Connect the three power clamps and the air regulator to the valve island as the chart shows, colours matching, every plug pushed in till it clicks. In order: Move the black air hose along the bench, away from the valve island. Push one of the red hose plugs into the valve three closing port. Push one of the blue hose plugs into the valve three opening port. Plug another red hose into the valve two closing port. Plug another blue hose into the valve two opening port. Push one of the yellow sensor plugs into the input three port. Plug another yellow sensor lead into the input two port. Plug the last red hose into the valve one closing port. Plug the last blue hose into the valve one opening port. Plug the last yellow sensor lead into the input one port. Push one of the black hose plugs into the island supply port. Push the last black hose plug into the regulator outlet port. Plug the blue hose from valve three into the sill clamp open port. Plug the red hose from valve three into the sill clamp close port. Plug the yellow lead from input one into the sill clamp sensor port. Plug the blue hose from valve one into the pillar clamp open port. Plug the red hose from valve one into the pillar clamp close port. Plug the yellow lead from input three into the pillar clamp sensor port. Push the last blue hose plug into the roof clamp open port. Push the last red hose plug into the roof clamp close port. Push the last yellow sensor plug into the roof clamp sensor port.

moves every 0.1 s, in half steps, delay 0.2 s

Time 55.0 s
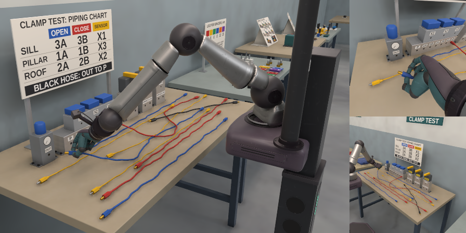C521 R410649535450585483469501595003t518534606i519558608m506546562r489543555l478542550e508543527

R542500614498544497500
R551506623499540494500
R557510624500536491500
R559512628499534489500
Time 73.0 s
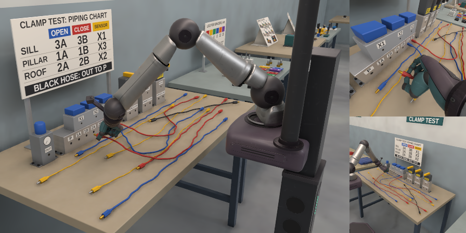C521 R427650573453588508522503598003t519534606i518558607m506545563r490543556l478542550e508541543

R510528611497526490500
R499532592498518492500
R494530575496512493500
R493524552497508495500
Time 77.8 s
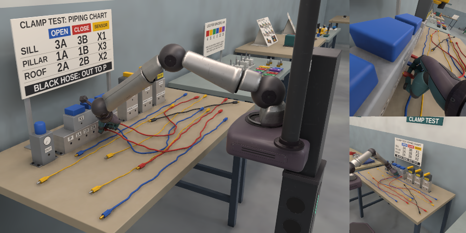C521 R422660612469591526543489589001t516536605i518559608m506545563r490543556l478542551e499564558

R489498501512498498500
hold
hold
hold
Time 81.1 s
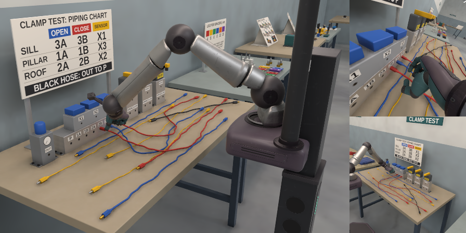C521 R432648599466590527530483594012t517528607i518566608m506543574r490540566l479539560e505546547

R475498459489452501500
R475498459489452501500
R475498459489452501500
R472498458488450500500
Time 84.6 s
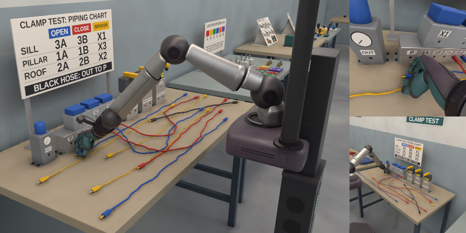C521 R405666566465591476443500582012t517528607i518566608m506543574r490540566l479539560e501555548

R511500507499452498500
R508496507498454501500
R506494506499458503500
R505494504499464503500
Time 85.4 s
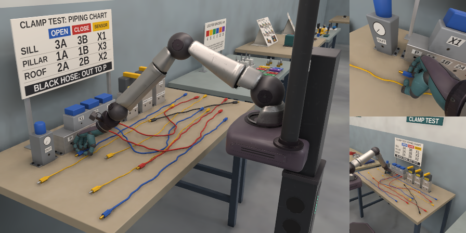C521 R408666567479591463413500550012t517528607i518565607m506543574r490540566l479539560e506557574

R501512502
Ri500502501
Ri499502501
hold
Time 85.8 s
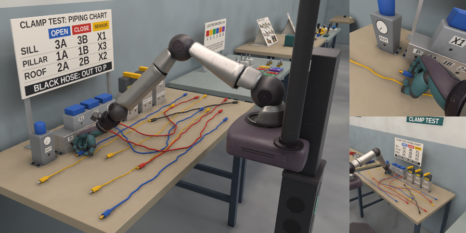C521 R408667567480591463411499546012t518528606i517565607m506543574r490540566l479539560e507559578

Rm500500501
hold
Ri499503500
Rt499505500i500495500
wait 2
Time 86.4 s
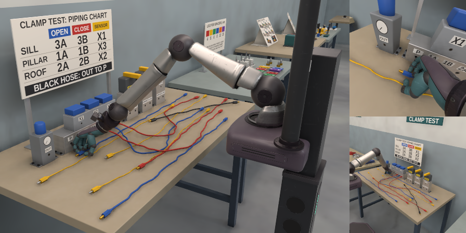C521 R408667567480591463411499546012t518528606i517566608m506543574r490540566l479539560e507559578

Ri500501500
Rt499502500
Rt499499500i500499500
Rt499505497i501492497m500500499r500500498l500500499
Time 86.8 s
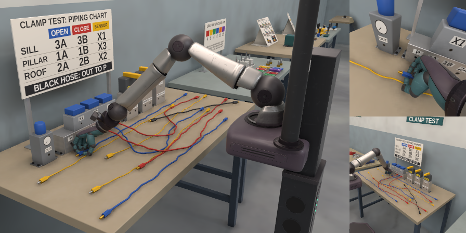C521 R408667567480591463411500546006t518532606i518562607m506543574r490540566l479539560e506559577

Rt501512494i503485493m500500497r500500497l501500497
Rt502518491i504482490m500500497
Rt501518492i503483491m500500497r500500497l501501497
Rt501518491m500500497r500500497
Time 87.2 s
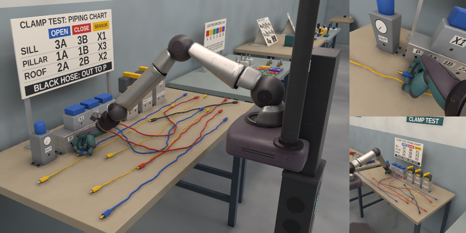C521 R408667567481591463411500546002t519533605i520558606m506543572r490540564l479539558e506559577

Rm500500497r500500497l500500498
Rt501518490i503483490m500500497r500500497l500500498
Rt501518490m500500497l500500498
Rm500500497r500501497l500501498
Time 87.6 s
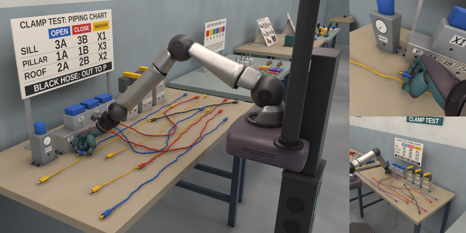C521 R408667567481591462411500546001t519534605i519557606m506543568r490540561l479540555e506559577

hold
Rm500501498r500501498l500501498
R503498498
R505486497t501517491i502484491r500501499
R510464497498502501500m500501499l500501499
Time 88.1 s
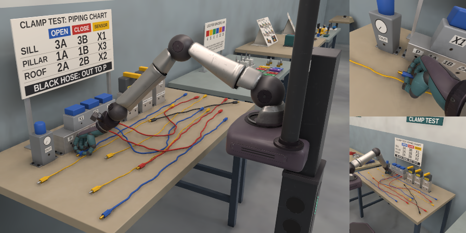C521 R408667567481591462411500546001t519535605i520558606m506544564r490541557l478541552e506559577

R514442497497506502500t501515492i502485492r499501499
R520434498496518505500t501511494i501489495m500501499r499501499
R525440500496530505500t501507497i501492497l500500499
R531454501496540505500r500501499
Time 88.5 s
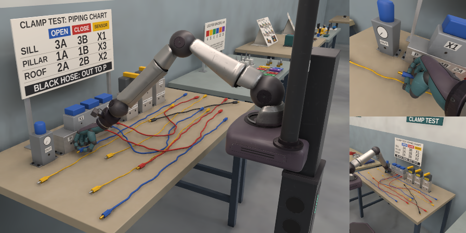C521 R409663567480590462412500547002t518535606i519558607m506545563r490542556l478542551e508555577

R531466503496544505500t501508496
R532476505496546505500
R532480505496546505500t501509495l501500501
R532482505496546505500
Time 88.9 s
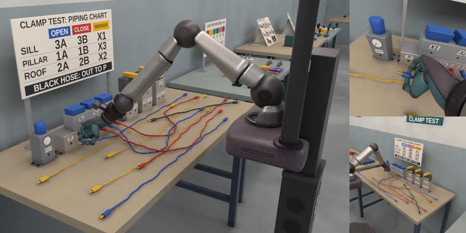C521 R413654567469589465424499565003t518533607i519558607m506546562r490543555l478542550e511546573

R532482505496546505500
R532480505496548505500t501511494i501490495
R532480505496548505500t501508496i501493497
R532480505496548505500t502510495i502491496
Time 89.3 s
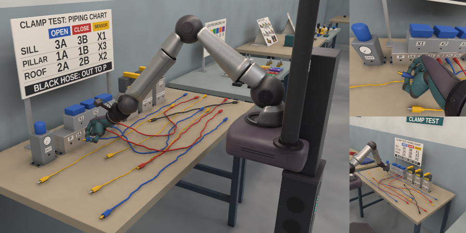C521 R417651568458587473444499583003t517534607i519558607m506546562r490543555l478542551e513541568

R532482505496546505500t502512494i502490495
R532484507495546503500t502514493i502488494
R529486511495546503500t502515491i502487492
R525494520497548499500t502511494i501490495
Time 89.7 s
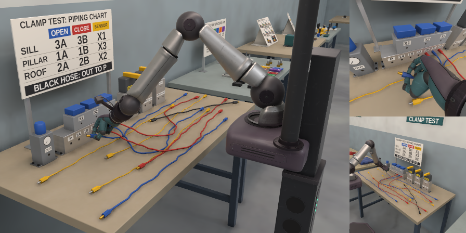C521 R422648569450585483468500595003t517534607i519557607m506546562r490543555l478542551e513537563

R522500531498548497500t502508496i500493497
R519508542498548492500
R517512550499546489500
R516516553498546488500
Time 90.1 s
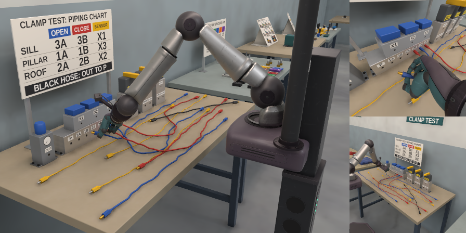C521 R425647573447584495494502600003t517533607i519557608m506546562r490543555l478542551e513537560

R515518556498546488500
R515518556498546488500
R512520558498544488500
R503524558498542488500
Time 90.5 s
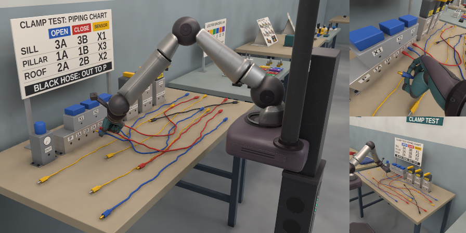C521 R428650582453588507521503598003t518533607i519557608m506546562r490543555l478542551e510542562

R493532561498536488500
R484536557498528488500
R478534550497518490500
R480526537497510495500
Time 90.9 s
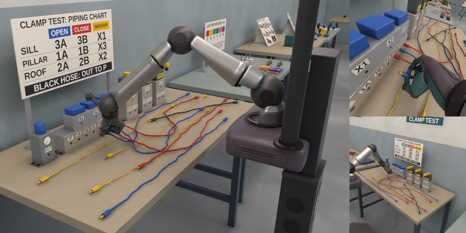C521 R428655592462591516543502590003t518533607i519557608m506546562r490543555l478542551e506550565

R484518525
R492508514500502500500
hold
hold
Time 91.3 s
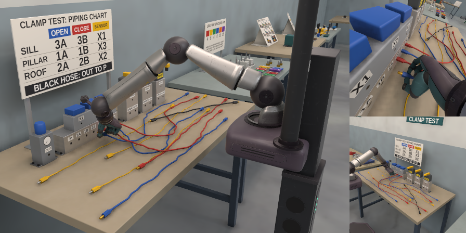C521 R425660598466593517548502587003t518533607i519557608m506546562r490543555l478542551e502559568

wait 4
R503498501499502498500
R500498500499504498500
R497498502496506498500
R495500503495510496500
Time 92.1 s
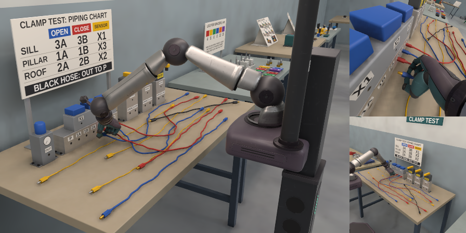C521 R424660598466593517549501587003t518533607i519557608m506546562r490543555l478542551e502561568

R492500507495512496500
R491498508497512495500
R486498508498508497500
R486498508
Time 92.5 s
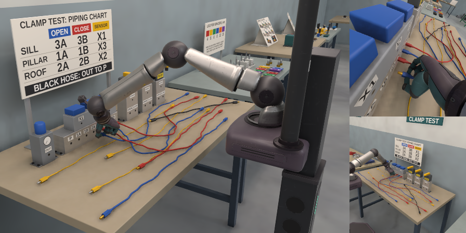C521 R424660598469593517552502585003t518533607i519557608m506546562r490543555l478542551e501564568

R487498510
R489498509
R491498508
R494498506
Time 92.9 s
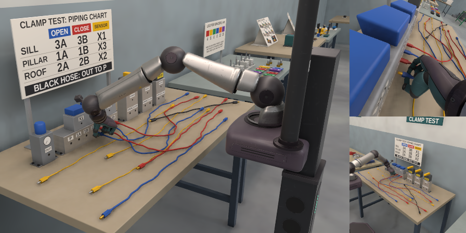C521 R421660599472594517556502583003t518533607i519557608m506546562r490543555l478542551e499568567

R496496505
R496494505
R496494505
Rt502511494i501492496
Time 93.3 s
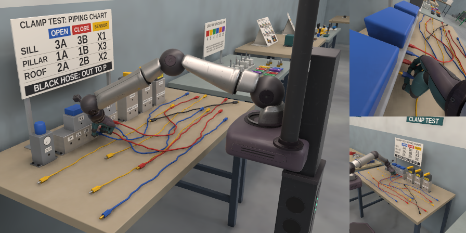C521 R419660601472594517556502583003t518533607i519557608m506546562r490543555l478542551e499570567

Rt503512493i502490495
Rt503514492i502488494
Rt503515492i502487493
Rt503516491i502485491
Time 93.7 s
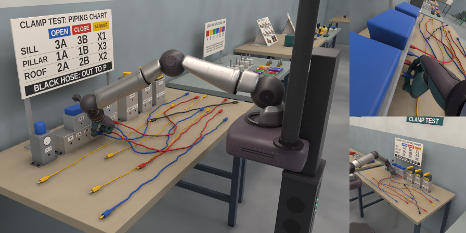C521 R419660601472594517556502583003t517534606i519557608m506546562r490543555l478542551e499571567

Rt503517490
hold
hold
R499496503t504521487i504481488
R495494503503500501500t504522486i504480486
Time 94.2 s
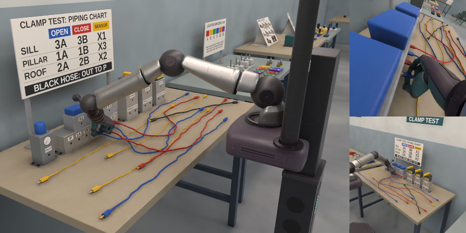C521 R419660601471594517556502583002t517534606i518557607m506546562r490543555l478542551e499571567

R491494505504500500500t505523486i505479486
R487492505509500500500
R485492506513500499500
R485492506516500500500
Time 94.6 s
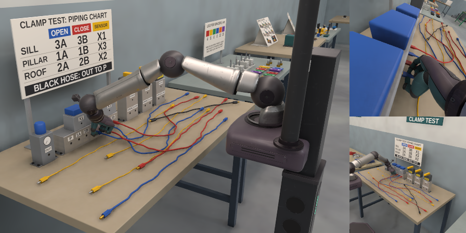C521 R418660601472594518556501583001t517535606i518557608m506546562r490543555l478542551e498572567

R484492509519498501500
R483490507519498501500
R483492507519498501500t504522486i505478485
R482492505519498501500
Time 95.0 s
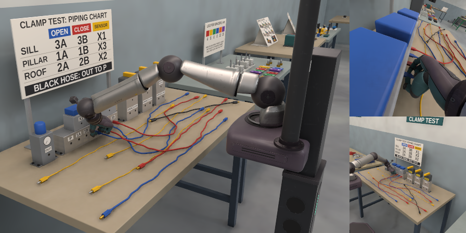C521 R417660602473593526556493582001t516536606i518558608m506546562r490543555l478542551e497575563

R485494506516498500500
R487496505513498499500
R487496505509498500500
hold
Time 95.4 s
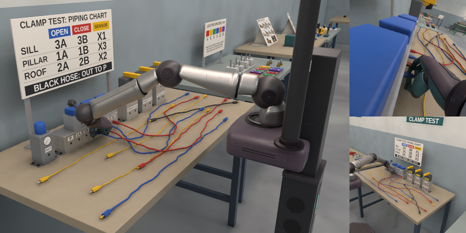C521 R416660603473590535556485582000t513537605i518558608m506546562r490543555l478542551e496579560

R494494501503498501500
hold
hold
hold
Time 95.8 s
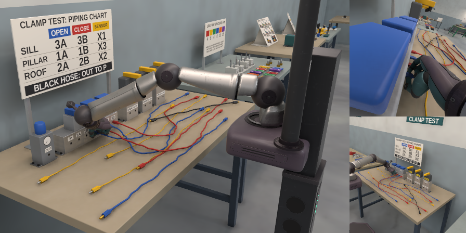C521 R416660603473589538556482581000t514537605i518558608m506546562r490543555l478542551e495581559

hold
R495494503t504511494i503487493
R498496501t499500500i500499500
R498498501500500500500t499498500i499501500
R503498501t500496500i498503499
Rt502493501i499506499m500499503r500499502l500499501
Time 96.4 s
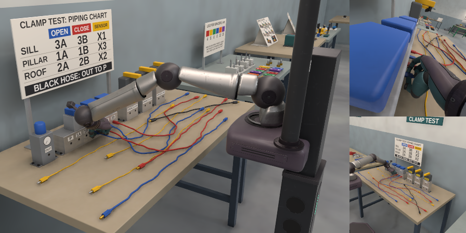C521 R416660603473589538556482581001t514536605i521559609m506546562r490543555l478542551e495581559

Rt503493501i499506498m500498507r500498506l501498505
Rt503497501i499503499m500498507r500499504l500499503
Rm500499507r500497504l500499505
Rt502501500i500499500m500500505r500498504l500499504
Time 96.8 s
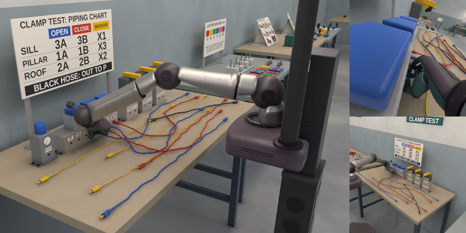C521 R415660603473589538556482581011t514529606i518565608m506544566r490542558l478541553e495581559

hold
Rm500501502l501499503
R503500501m500501502r500500502l501500501
Rm500501502
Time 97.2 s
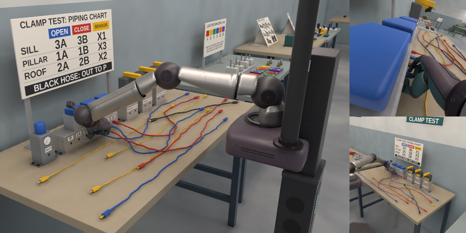C521 R416660603473589538556482581010t517529606i517566607m506543573r490539564l478539558e495580559

Rm500500502r500501501
R504496500t500498500i500501500m499500503r500501501
R508490498l500500501
R516478491
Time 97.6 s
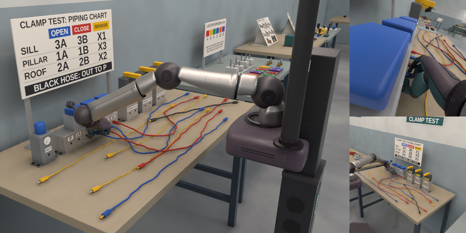C521 R416660603473589538556482581010t517529606i517566607m507544573r490540565l479539559e495581558

R528464480
R545450465m500500499
R567446448498498501500
R575450434497490499500
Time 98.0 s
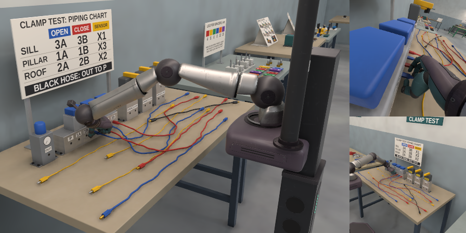C521 R417658602473589538556482581013t517527606i518567607m506543576r490540566l479539560e496576559

R568462422497478499500
R551476416495466498500e533408477
R532488415495458498500
R520494417494456497500
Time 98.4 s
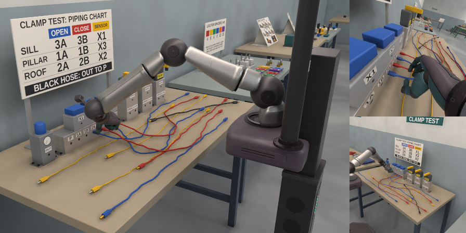C521 R426650593472589536553483583013t517527606i518567607m506543575r490540566l479539560e501557558

R513498421494454497500
R511498422495454498500
R509496423493454499500
R510498421493454499500
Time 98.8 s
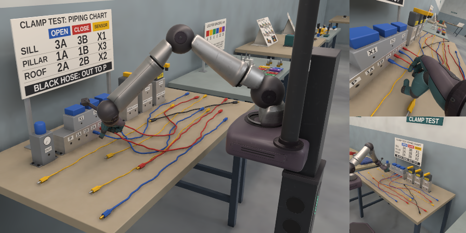C521 R431648578465590525530485594013t517527606i518567607m506543575r490540566l479539560e505546554

R510498421493452499500
R511498422495452498500
R509498423495452498500
R509498423495454498500
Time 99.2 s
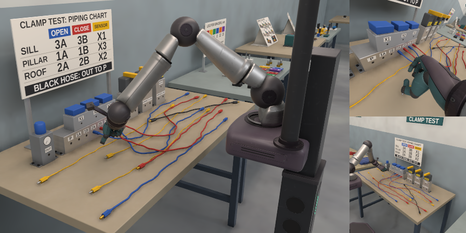C521 R432648564460591512504488599013t517527606i518567607m506543575r490540566l479539560e509540552

R509498423493454499500
R509498423493454499500
R509498423493454499500
R509498423495454498500
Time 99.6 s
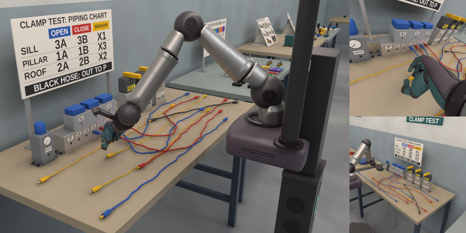C521 R433648551460592499477491597013t517527606i518567607m506543575r490540566l479539560e512536551

R508498422495452498500
R508498422495452498500
R508498422493452499500
R510500421493454499500
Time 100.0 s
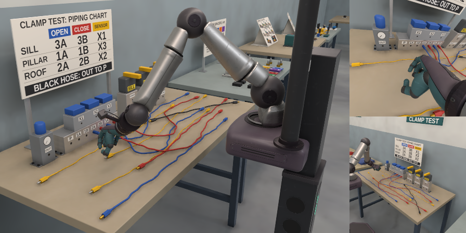C521 R434648538463592485453495588013t517527606i518567607m506543575r490540566l479539560e514533550

R510502421493454499500
R510510416495458498500
R509524414495466498500
R509536419497476499500
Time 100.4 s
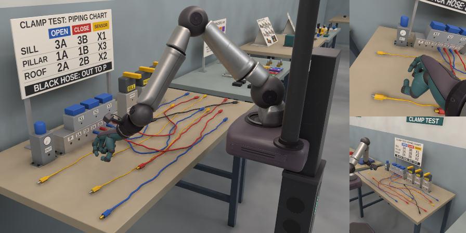C521 R436649524469591473431498572013t517527606i518567607m506543575r490540566l479539560e515532550

R508540433497486499500
R506536450
R506526467
R505518481
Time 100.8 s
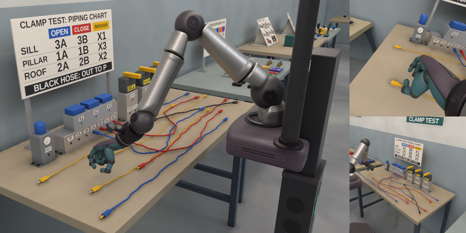C521 R437653512474591467421500561013t517527606i518567607m506543575r490540566l479539560e512536548

hold
hold
hold
hold
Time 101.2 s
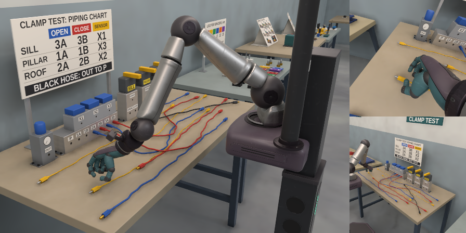C521 R437657506475591466420500560013t517527606i518567607m506543575r490540566l479539560e509539546

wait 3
R502504499
R500512496
R498526492
R495536491
R496540493
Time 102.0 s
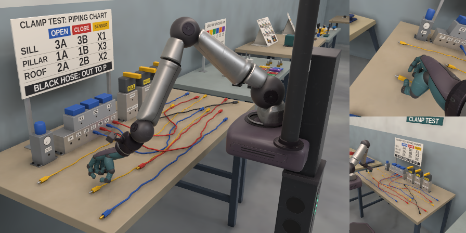C521 R437658506475591466420500560013t517527606i518567607m506543575r490540566l479539560e508540546

R496538493
R499530494
R500522496
hold
